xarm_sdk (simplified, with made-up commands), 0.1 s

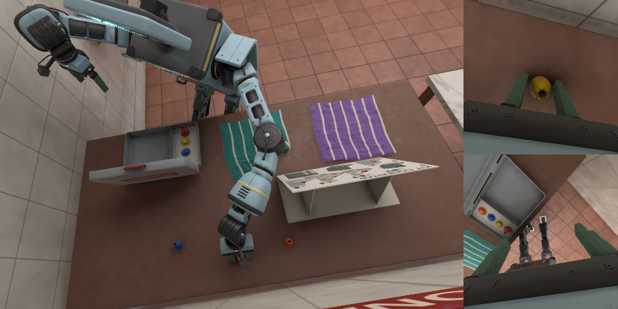R 402 -158 1178, 0 0 -100, 0 -100 0, 110. L 668 541 817, 28 20 -94, 58 -82 0, 43. Base. Camera 681 638 1816, -33 -29 -90, -46 88 -11
right.set_servo_cartesian([402.1, -158.3, 1177.8, -180.0, 0.0, 0.0])
right.set_gripper_position(850)
left.set_servo_cartesian([668.5, 541.3, 817.1, 180.0, -20.2, 35.4])
left.set_gripper_position(329)
base.move(0.0, 0.0, 0.0)

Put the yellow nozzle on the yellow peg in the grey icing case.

left.set_servo_cartesian([668.4, 541.1, 817.0, 180.0, -20.2, 35.4])
left.set_gripper_position(310)
